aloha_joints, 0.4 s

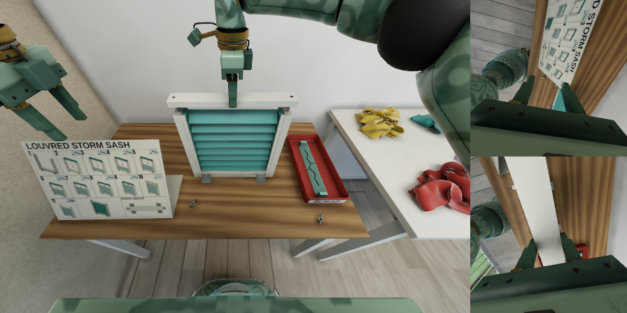R joints 124 -3 -112 53 -91 108 -74, 567 6 1093, 0 0 -100, 100 0 0, 45. L joints 139 66 -107 112 -114 128 -90, 415 336 1122, 0 0 -100, 100 0 0, 53. Torso joints 290. Base. Head 0 50. Camera 163 0 1321, 64 0 -77, 0 -100 0
[2.428, 1.156, -1.875, 1.952, -1.985, 2.230, -1.571, 0.48, 2.173, -0.046, -1.947, 0.924, -1.590, 1.881, -1.296, 0.41, 0.290, 0.000, 0.000, 0.000, -0.002, 0.873]

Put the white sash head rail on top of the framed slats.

[2.428, 1.157, -1.875, 1.953, -1.985, 2.230, -1.571, 0.48, 2.166, -0.042, -1.944, 0.937, -1.592, 1.870, -1.281, 0.32, 0.290, 0.000, 0.000, 0.000, 0.001, 0.872]
